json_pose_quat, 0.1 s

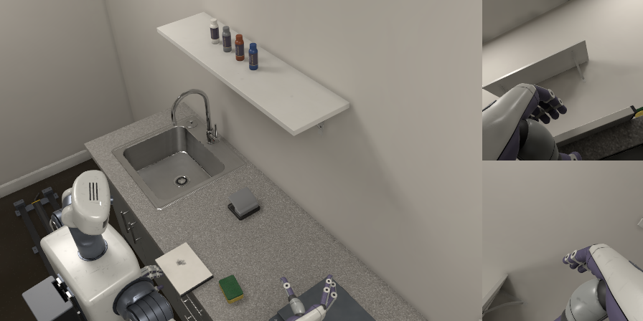R 405 -466 541, 65 75 11, 75 -66 -2, 96, tips 15 -12 123, 21 106 124, 4 106 125, -13 107 122, -28 104 102. L 269 147 7, 92 -36 -15, -18 -6 -98, 58, tips 15 -11 124, 21 -83 125, 4 -83 125, -13 -83 122, -27 -86 109. Base. Camera -139 -885 1572, 47 57 -67, 74 -67 -4
{"right": {"position": [0.405, -0.466, 0.541], "rotation": [0.315, -0.609, -0.270, -0.676], "gripper": 0.096, "thumb": [0.015, -0.012, 0.123], "index": [0.021, 0.106, 0.124], "middle": [0.004, 0.106, 0.125], "ring": [-0.013, 0.107, 0.122], "little": [-0.028, 0.104, 0.102]}, "left": {"position": [0.269, 0.147, 0.007], "rotation": [0.336, -0.464, 0.600, -0.559], "gripper": 0.058, "thumb": [0.015, -0.011, 0.124], "index": [0.021, -0.083, 0.125], "middle": [0.004, -0.083, 0.125], "ring": [-0.013, -0.083, 0.122], "little": [-0.027, -0.086, 0.109]}, "base": [0.000, 0.000, 0.000]}

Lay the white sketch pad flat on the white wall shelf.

{"left": {"position": [0.279, 0.144, 0.007], "rotation": [0.344, -0.452, 0.603, -0.560], "gripper": 0.047, "thumb": [0.015, -0.017, 0.124], "index": [0.021, -0.078, 0.125], "middle": [0.004, -0.078, 0.125], "ring": [-0.013, -0.078, 0.122], "little": [-0.027, -0.081, 0.109]}}
